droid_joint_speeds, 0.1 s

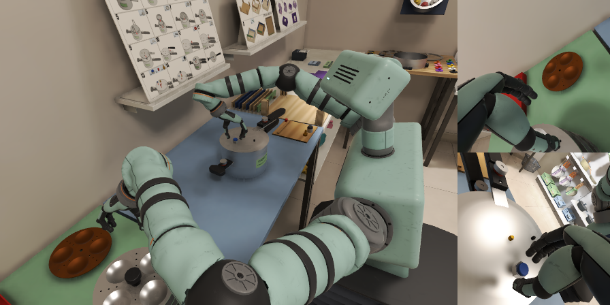R joints 126 34 -116 55 -105 152 -54, 548 -144 170, 0 2 -100, -89 -45 0, 34, tips 13 16 104, 20 62 105, 6 63 105. L joints 135 97 -112 110 -125 83 -139, 542 385 217, 0 0 -100, -91 -41 0, 59, tips 12 -4 104, 18 -75 105, 3 -76 105. Torso joints 164. Base. Camera 113 611 685, 44 -70 -56, -87 -49 -5

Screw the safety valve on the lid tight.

[0.27, 0.10, 0.04, 0.82, -0.27, -0.82, -0.74, 0.58, 0.000, 0.000, 0.000, 0.000, 0.000, 0.000, 0.000, 0.000, 0.000, 0.00, 0.00, 0.00, 0.00, 0.00, 0.00, 0.00, 0.26, 0.000, 0.000, 0.000, 0.000, 0.000, 0.000, 0.000, 0.000, 0.000, 0.000, 0.000, 0.000, 0.00]
